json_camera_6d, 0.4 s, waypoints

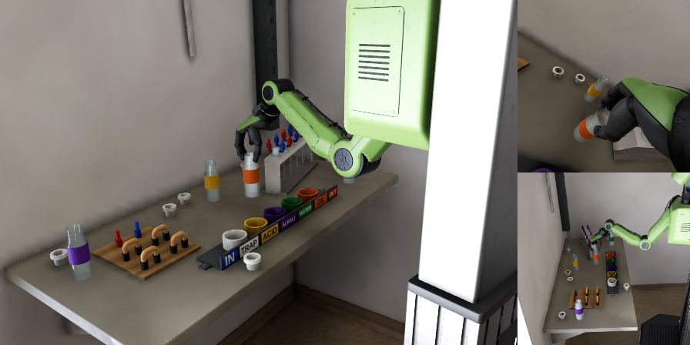R -25 -46 1332, 4 94 33, -71 -21 67, 28, tips 15 25 124, 24 68 125, 6 69 125, -10 43 56. Base. Camera 1344, -4 -94 -33
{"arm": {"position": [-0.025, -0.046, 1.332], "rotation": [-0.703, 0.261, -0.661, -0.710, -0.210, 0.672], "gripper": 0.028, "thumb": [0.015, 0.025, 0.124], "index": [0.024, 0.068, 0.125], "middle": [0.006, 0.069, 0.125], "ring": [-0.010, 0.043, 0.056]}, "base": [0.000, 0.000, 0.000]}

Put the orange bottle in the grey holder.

{"arm": {"position": [0.072, -0.060, 1.346], "rotation": [-0.874, 0.195, -0.445, -0.484, -0.271, 0.832], "gripper": 0.014, "thumb": [0.017, 0.045, 0.118], "index": [0.022, 0.059, 0.123], "middle": [0.005, 0.058, 0.121], "ring": [-0.010, 0.042, 0.057]}, "base": [0.000, 0.000, 0.001]}
